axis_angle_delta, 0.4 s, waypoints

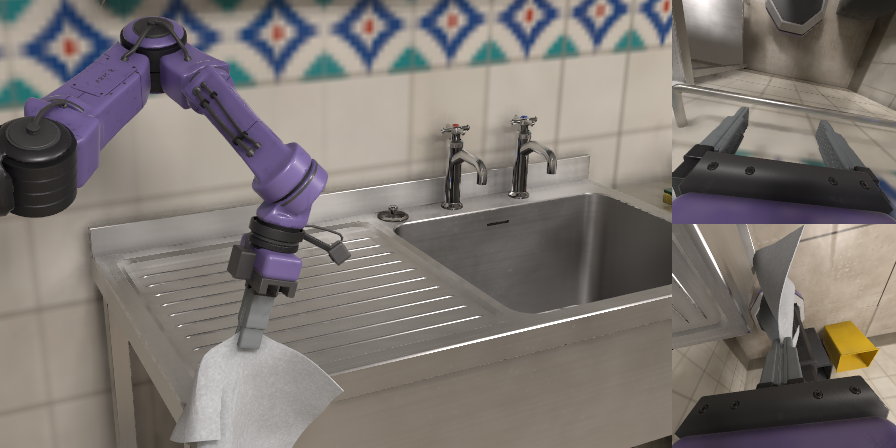R -57 -467 139, -3 31 -95, -100 0 4, 2. L 552 -6 351, 0 0 -100, 0 100 0, 94. Camera -1068 -110 683, 85 -40 -34, -43 -90 0

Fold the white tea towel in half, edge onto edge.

right position: 0.0 0.0 0.0; gripper: 0.4
left position: 0.0 0.0 0.0
